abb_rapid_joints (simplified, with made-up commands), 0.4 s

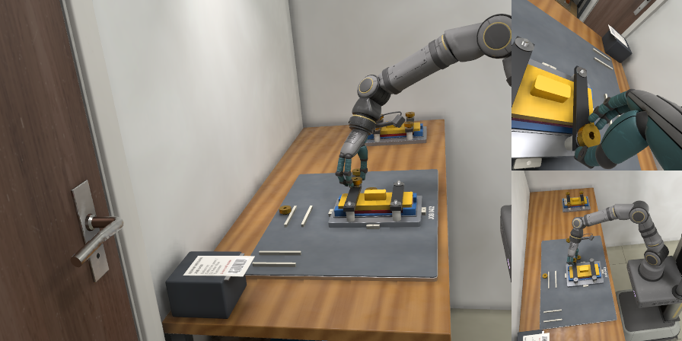R joints 45 25 27 95 30 57 -91, 497 -72 835, -1 0 -100, 58 82 -1, 35, tips 13 15 105, 20 63 106, 5 63 105. Torso joints 388. Base. Camera 285 1287 1338, 30 -90 -31, -95 -27 -14
MoveAbsJ [45.3,24.6,27.3,95.4,29.6,56.5,-91.0], v10, fine, tool0;
g_MoveTo 35.2;
Set_thumb [12.8,15.3,104.6];
Set_index [20.2,63.2,105.7];
Set_middle [5.1,63.0,105.1];
Set_torso [388.5];
Set_base [0.0,0.0,0.0];

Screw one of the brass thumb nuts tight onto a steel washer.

MoveAbsJ [36.7,46.9,31.2,62.8,9.5,94.1,-120.3], v400, fine, tool0;
g_MoveTo 35.5;
Set_thumb [12.1,14.6,104.6];
Set_index [20.2,63.3,105.7];
Set_middle [5.2,63.6,105.1];
Set_base [-0.1,-0.1,0.0];
